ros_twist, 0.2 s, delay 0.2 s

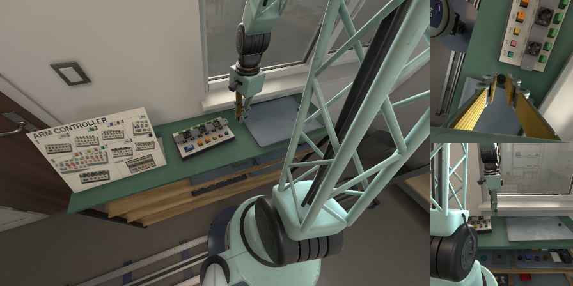R 511 -101 981, 0 -4 -100, 97 24 -1, 22. Base. Camera 48 188 1495, 55 -18 -82, -31 -95 0

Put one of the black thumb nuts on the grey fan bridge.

twist: {linear: {x: 0.022, y: 0.260, z: -0.002}, angular: {x: 0.01, y: 0.00, z: 1.18}}
gripper: {position: 0.013}
cmd_vel: {linear: {x: 0.000, y: 0.000}, angular: {z: 0.00}}
